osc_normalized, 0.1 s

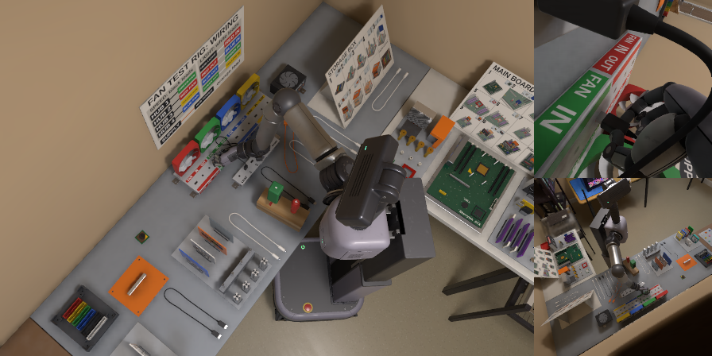R 464 -395 852, 64 -53 -55, 66 75 4, 3, tips 15 31 90, 15 55 92, 6 38 53, -8 36 47. Base. Camera 375 323 2443, -6 -36 -93, -100 5 5

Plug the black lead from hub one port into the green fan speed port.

[0.001, 0.003, 0.009, 0.000, 0.000, 0.000, 1.00, 0.000, 0.000, 0.000, 0.000, 0.000, 0.000, 0.000, 0.000, 0.000, 0.000, 0.000, 0.000, 0.000, 0.000, 0.000]
